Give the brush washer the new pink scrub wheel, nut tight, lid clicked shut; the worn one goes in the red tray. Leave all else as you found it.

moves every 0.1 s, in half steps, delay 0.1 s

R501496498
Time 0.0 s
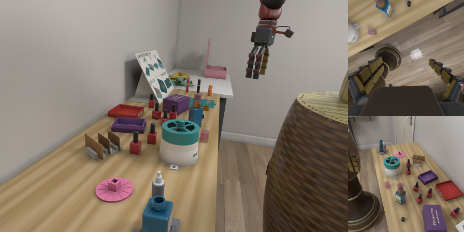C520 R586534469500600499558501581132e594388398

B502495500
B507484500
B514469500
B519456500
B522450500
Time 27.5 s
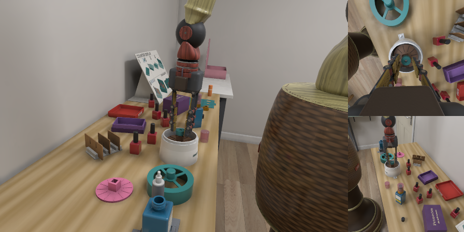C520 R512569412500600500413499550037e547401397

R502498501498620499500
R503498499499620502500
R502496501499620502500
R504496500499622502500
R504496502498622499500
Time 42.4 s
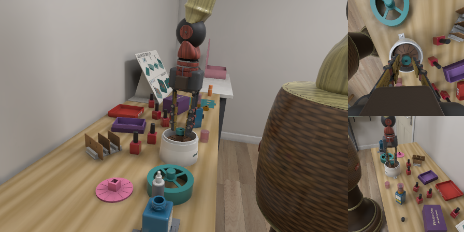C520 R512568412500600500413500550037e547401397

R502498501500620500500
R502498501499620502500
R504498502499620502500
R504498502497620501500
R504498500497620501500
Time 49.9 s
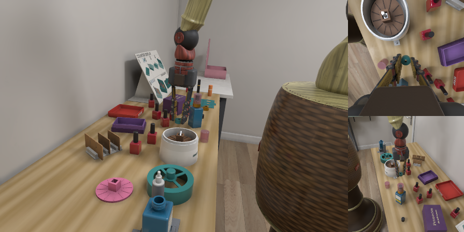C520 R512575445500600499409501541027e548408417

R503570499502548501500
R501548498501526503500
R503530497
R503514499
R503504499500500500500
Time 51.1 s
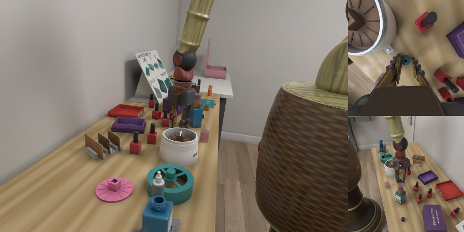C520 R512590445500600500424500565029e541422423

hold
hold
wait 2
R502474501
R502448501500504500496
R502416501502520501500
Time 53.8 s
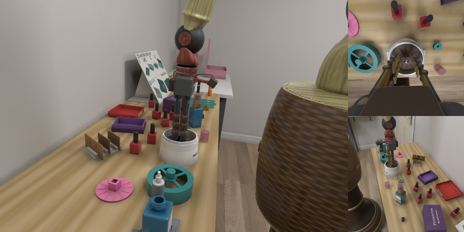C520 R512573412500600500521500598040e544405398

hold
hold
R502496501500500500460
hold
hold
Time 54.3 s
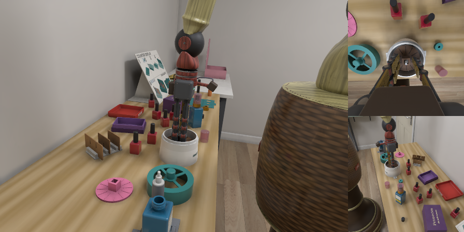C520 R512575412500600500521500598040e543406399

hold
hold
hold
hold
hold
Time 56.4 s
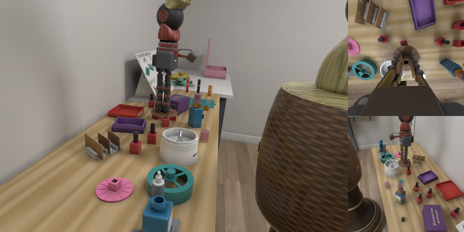C520 R496558436501600499528501596022e547400405

R441494598504506502500
R441494598502508501500
R438496599502508501500
R438496599501508503500
R438496599501508503500
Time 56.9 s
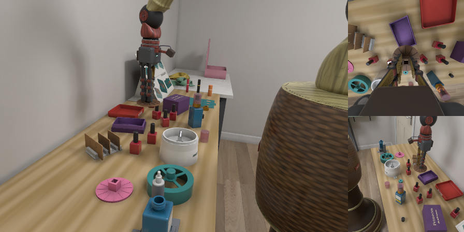C520 R480558461501600499534500594022e539410418

R438496599501508503500
R438496599502508501500
R439496598502506501500
R439498598504506502500
R442504597503506503500
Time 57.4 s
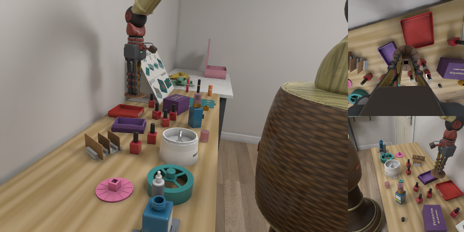C520 R463558486501600499540501592022e532426430

R450528583501506503500
R461554563501506503500
R480570535
R495560511504502502500
R503534497
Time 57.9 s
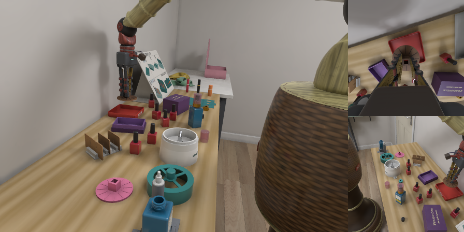C520 R452569502500600499544501590022e525450441

hold
R502496496
hold
hold
hold
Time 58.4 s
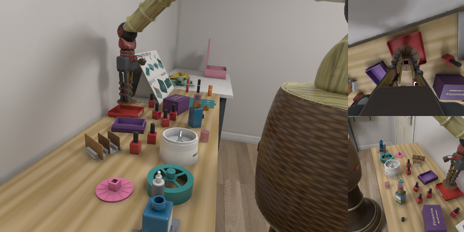C520 R453572502500600500544500590022e524452441

R499516506
R499536513
R499558513
R499558506
R503548499
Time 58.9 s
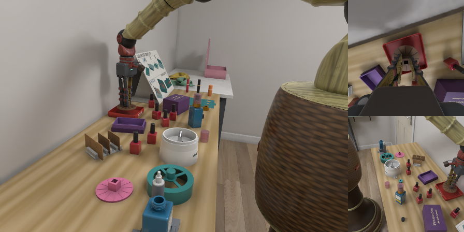C520 R452581504501600500544500590022e523461443

R503530497
R503512497
hold
hold
hold
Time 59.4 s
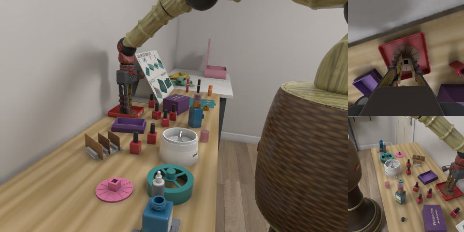C520 R452587504500600500544500590022e523466443

R501500498
hold
hold
hold
R503498497500500500522
R505496498
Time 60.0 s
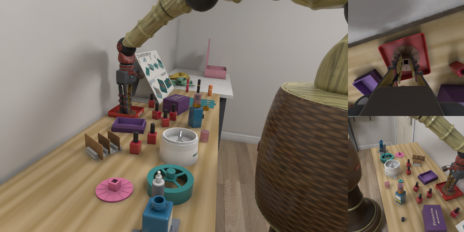C520 R452587504500600500544500590022e522467443

hold
hold
hold
hold
hold
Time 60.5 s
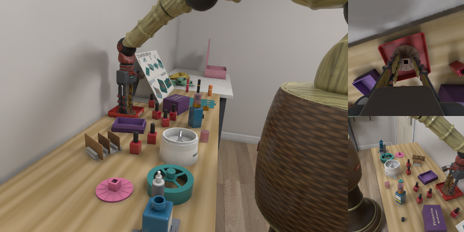C520 R452587504500600500544500590044e523467443

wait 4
R502496496
hold
hold
hold
R505472498
R505444498499500502503
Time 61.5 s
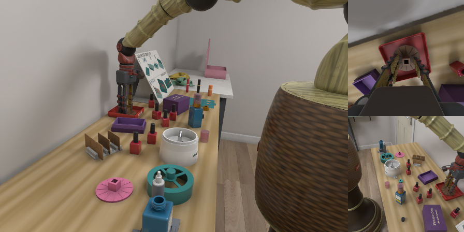C520 R452587504500600500544500590044e522467443

R503410493
R508400477500500500500
R508406449
R512424420501498498500
R514456395
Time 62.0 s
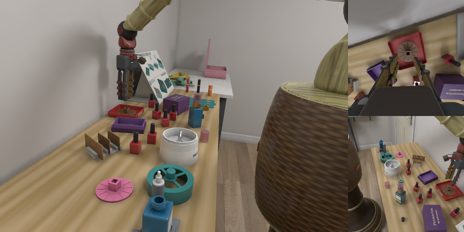C520 R452569500499600500544500590047e525448439

R516476387498498499500
R517494383498498499500
R517496383498496499500
R515498382
R517496383
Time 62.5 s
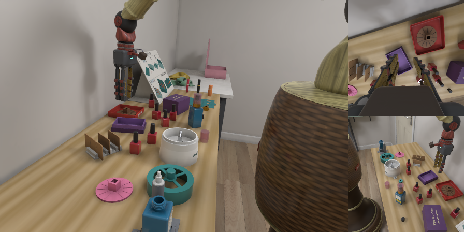C520 R456563472500600501542499591047e526428425

R517496385498498499500
R518496386
R518498386498496499500
R517498383
R517498383497498501500
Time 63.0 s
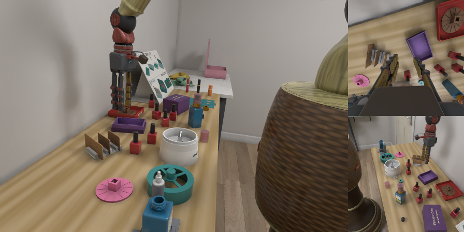C520 R460563443500600501540499591047e527418410

R517496385497498501500
R518496386
R517496385498498499500
R517498383498496499500
R517496385
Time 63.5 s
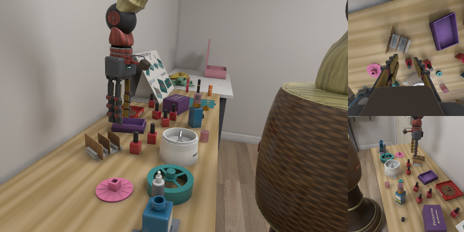C520 R464563414500600501539499592047e528412394

R518496386
R517496385497498501500
R517500385
R516508387498498499500
R517530398498498499500
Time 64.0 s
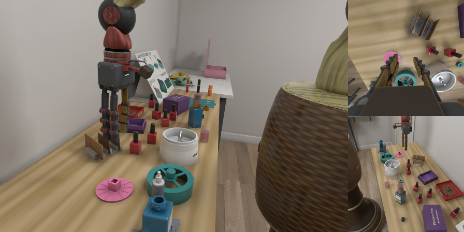C520 R468563384499600501537499593047e530408378

R514550414
R509562445497498501500
R503554473
R504534495
R504510502
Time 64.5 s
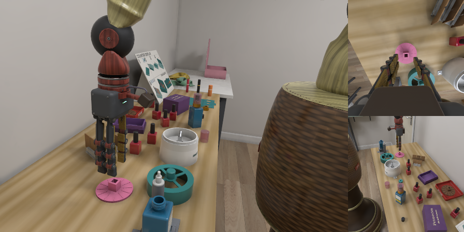C520 R470575366500600501535499594047e525415368

hold
hold
hold
hold
hold
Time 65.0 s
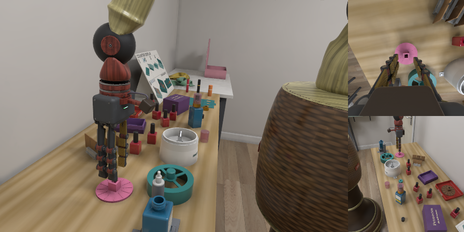C520 R471577366500600500535500594047e524416368

R499498502
hold
hold
hold
R502522501
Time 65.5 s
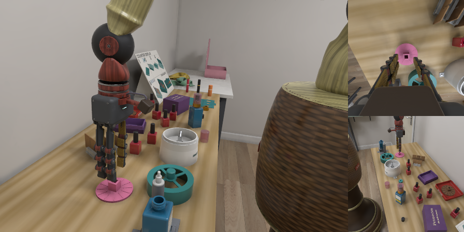C520 R470577366500600500535500594047e524416368

R501546503500502500500
R503558503
R499544502
R504522500
hold
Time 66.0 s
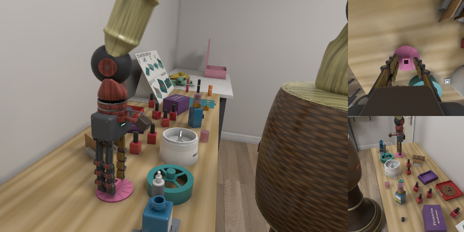C520 R470588367500600500536500593047e519424368

R503494499
R502496501500500500460
R502498501500500500460
R502498501500500500460
hold
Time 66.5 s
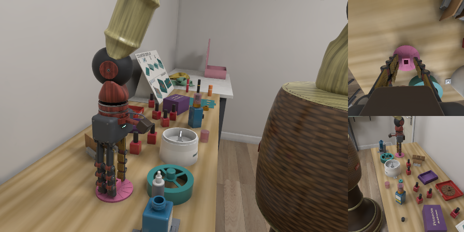C520 R470588367500600500536500593046e518425368

R502496501500500500460
R502496501500500500462
hold
hold
hold
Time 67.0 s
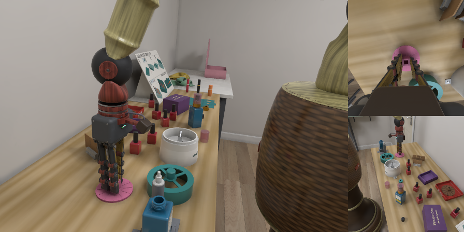C520 R470588367500600500536500593022e518425368

hold
hold
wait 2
R504496500
hold
hold
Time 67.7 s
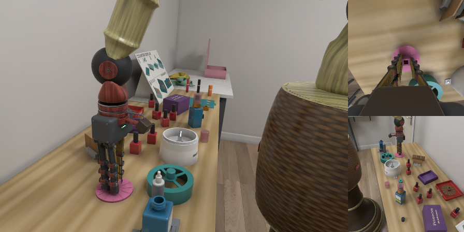C520 R470588367500600500536500593022e518425368

hold
R504474500
R504448500
R502416501499498502500
R507400503500496500500
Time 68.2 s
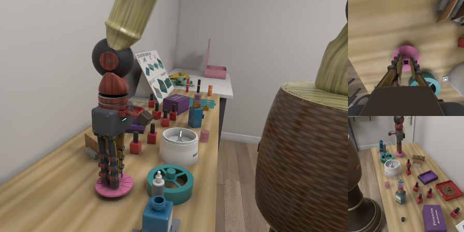C520 R470582366500600500536500593022e521421368

R513392515500496500500
R527398527501496498500
R546422549501494498500
R564446568501494498500
R576472580501494498500
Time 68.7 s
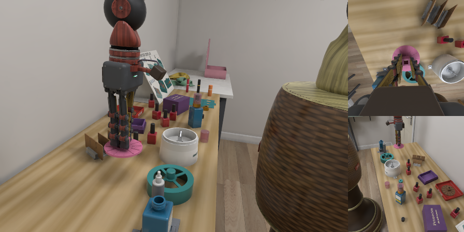C520 R476559373499600500532500595022e534404372

R579488583501494498500
R579496583501492498500
R579498583501492498500
R579498583503494499500
R579500583503494499500
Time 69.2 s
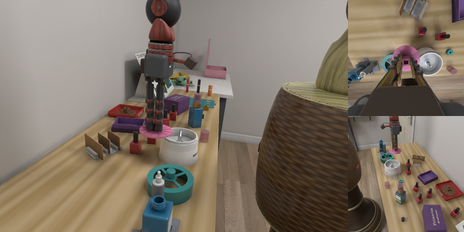C520 R495557394500600499526501597022e545397383

R579502583503494499500
R574506579503494499500
R555520558
R533530534503496499500
R516526514
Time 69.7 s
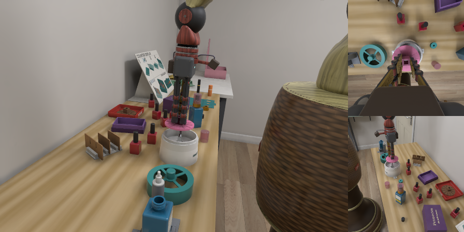C520 R511560411500600500522500597022e553395393

R505510504
hold
hold
hold
hold
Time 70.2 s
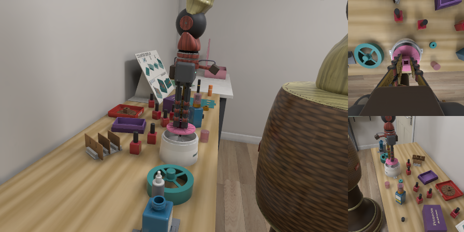C520 R512563412500600501521499598022e551397395

R502508501
R502518501
R502524501
R501520503499500502500
R504520502
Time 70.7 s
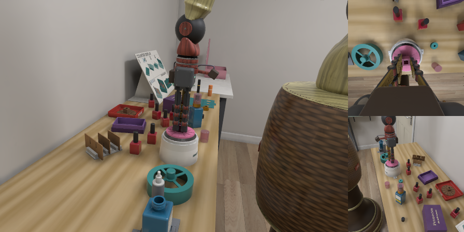C520 R511567412500600500521500598022e549400396

R504522500
R503522499
R503522499
R502522501
R502520501
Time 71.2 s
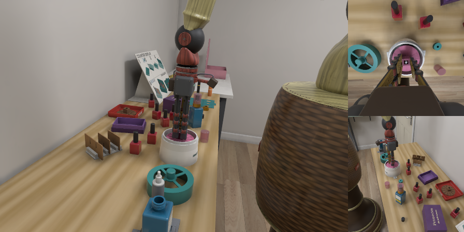C520 R512573412500600500521500598022e545404398

hold
R504502500
hold
hold
R503498499500500500520
hold
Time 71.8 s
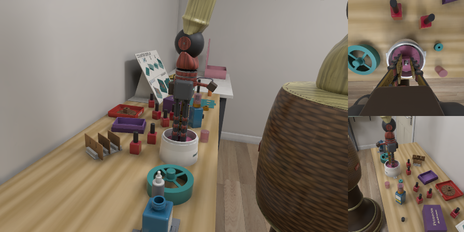C520 R512575412500600500521500598022e543406399

hold
R504496502
hold
hold
hold
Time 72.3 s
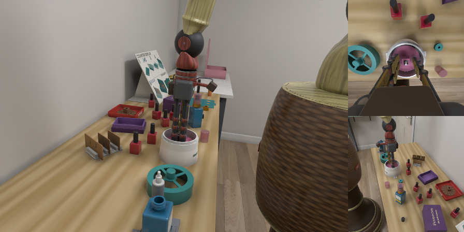C520 R512575413500600500521500598042e543406399

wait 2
R503474499
R503448503500496500504
R503428523500472500500
R504430550500446500500
R504452583500422500500
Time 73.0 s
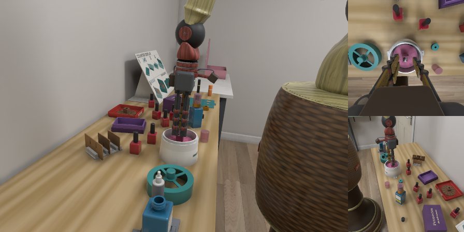C520 R512567414500600500515500599042e548400397

R502480608501410498500
R502510617501404498500
R503528611503404499500
R505558581503410499500
R505582553504420502500
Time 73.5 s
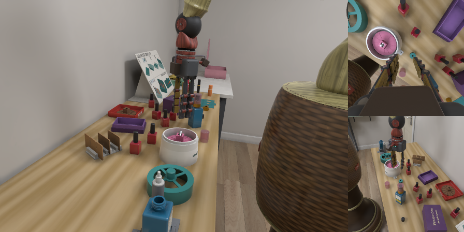C520 R512564438500600499443501582046e552402410

R505586522502442501500
R504568506504466502500
R501536498
R502512496502496501500
hold
